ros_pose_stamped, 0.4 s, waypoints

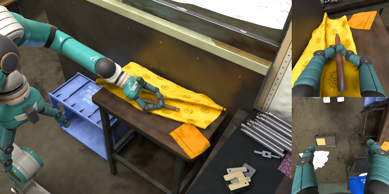R 432 80 256, 0 0 -100, 0 100 0, 126, tips 0 -75 146, 12 74 147, -12 74 147. L 448 532 -16, 82 27 -50, 15 -95 -27, 0, tips 0 9 144, 12 2 143, -12 -16 147. Camera 839 -62 778, -42 54 -73, 80 60 0
right_pose: {position: {x: 0.4319, y: 0.0799, z: 0.2561}, orientation: {x: 0.000, y: 1.000, z: 0.000, w: 0.000}}
right_gripper: {position: 0.1261}
right_thumb: {thumb_x: 0.0000, thumb_y: -0.0749, thumb_z: 0.1456}
right_index: {index_x: 0.0115, index_y: 0.0736, index_z: 0.1467}
right_middle: {middle_x: -0.0115, middle_y: 0.0736, middle_z: 0.1467}
left_pose: {position: {x: 0.4482, y: 0.5321, z: -0.0164}, orientation: {x: -0.866, y: -0.001, z: -0.475, w: 0.156}}
left_gripper: {position: 0.0000}
left_thumb: {thumb_x: 0.0000, thumb_y: 0.0087, thumb_z: 0.1437}
left_index: {index_x: 0.0115, index_y: 0.0017, index_z: 0.1433}
left_middle: {middle_x: -0.0115, middle_y: -0.0165, middle_z: 0.1468}

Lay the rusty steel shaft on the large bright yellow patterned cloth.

right_pose: {position: {x: 0.4319, y: 0.0799, z: 0.2563}, orientation: {x: 0.000, y: 1.000, z: 0.000, w: 0.000}}
left_pose: {position: {x: 0.4484, y: 0.5319, z: -0.0059}, orientation: {x: -0.867, y: -0.001, z: -0.474, w: 0.155}}
left_gripper: {position: 0.0406}
left_thumb: {thumb_x: 0.0000, thumb_y: 0.0292, thumb_z: 0.1455}
left_index: {index_x: 0.0115, index_y: -0.0272, index_z: 0.1470}
left_middle: {middle_x: -0.0115, middle_y: -0.0288, middle_z: 0.1472}
